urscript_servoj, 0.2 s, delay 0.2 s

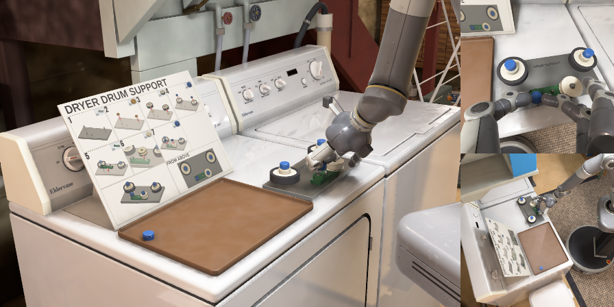R joints -10 23 -15 132 -44 -26 131, 624 19 70, 63 17 -76, 30 -95 4, 16, tips 0 -22 158, 30 94 176, 0 18 160, -30 95 176. Torso joints 797. Camera -501 694 579, 88 -34 -35, -37 -93 -3
servoj([-0.1708, 0.4049, -0.2653, 2.3021, -0.7676, -0.4532, 2.2842])
rq_move(228)
set_thumb([0.000, -0.022, 0.158])
set_index([0.030, 0.094, 0.176])
set_middle([0.000, 0.018, 0.160])
set_ring([-0.030, 0.095, 0.176])
set_torso([0.797])

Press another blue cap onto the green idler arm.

servoj([-0.1774, 0.4568, -0.2642, 2.2685, -0.7249, -0.4697, 2.2657])
rq_move(253)
set_thumb([0.000, -0.014, 0.154])
set_middle([0.000, 0.007, 0.155])
